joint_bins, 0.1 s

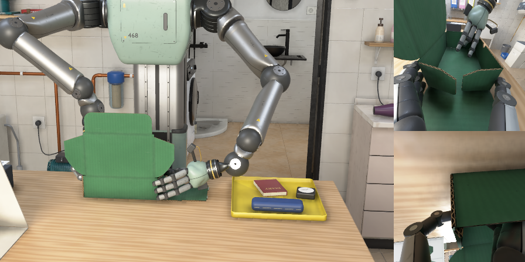R joints 82 32 -125 111 -39 -43 65, 496 -122 23, 44 8 -90, -5 100 6, 13, tips 0 -16 127, 23 96 135, 0 15 128, -23 90 138. L joints 41 42 -74 68 -37 48 109, 503 99 36, 1 -96 -27, -100 -1 0, 126, tips 0 80 143, 23 -78 144, 0 -78 145, -23 -76 146. Torso joints 892. Base. Camera 2025 313 595, -97 -7 -25, -7 100 1

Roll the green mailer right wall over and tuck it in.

127 128 128 127 129 128 127 0 128 129 128 128 128 128 128 127 127 128 128 128 128 128 128 128 128 128 128 252 128 128 128 128 128 128 128 128 128 128 128 128 128 128 128 128
